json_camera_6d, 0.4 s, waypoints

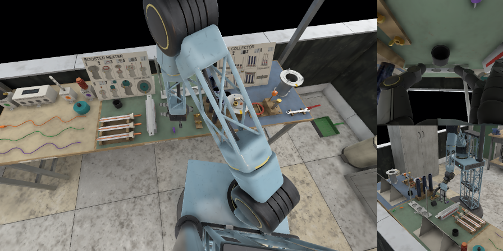R -55 -110 1017, -2 -18 98, -100 2 -1, 66, tips 0 -46 176, 30 122 159, 0 44 178, -30 123 158. Camera 1687, 0 -47 -88
{"arm": {"position": [-0.055, -0.110, 1.017], "rotation": [0.020, 0.983, 0.183, -1.000, 0.023, -0.014], "gripper": 0.066, "thumb": [0.000, -0.046, 0.176], "index": [0.030, 0.122, 0.159], "middle": [0.000, 0.044, 0.178], "ring": [-0.030, 0.123, 0.158]}}

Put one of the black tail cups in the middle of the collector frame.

{"arm": {"position": [-0.056, -0.100, 1.076], "rotation": [0.056, 0.984, 0.167, -0.997, 0.062, -0.037], "gripper": 0.067, "thumb": [0.000, -0.046, 0.176], "index": [0.030, 0.125, 0.157], "middle": [0.000, 0.044, 0.178], "ring": [-0.030, 0.125, 0.157]}}
